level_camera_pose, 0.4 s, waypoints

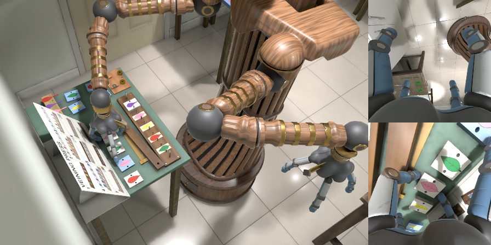R -277 1364 833, 0 100 0, -94 0 -35, 76, tips 0 -48 179, 146 0 158, 0 48 179, -146 0 157. L 514 1038 483, 0 100 0, -95 0 32, 195, tips 0 110 179, 110 0 179, 0 -110 179, -110 0 179. Camera 1383, 5 83 56, 100 -6 0
R431841458500600500406500465076t500500500i500500500m500500500r500500500 L629760371500600500405500532195t500500500i500500500m500500500r500500500

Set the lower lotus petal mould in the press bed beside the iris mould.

R431841458500600500406500465051t500507499i501500499m500495499
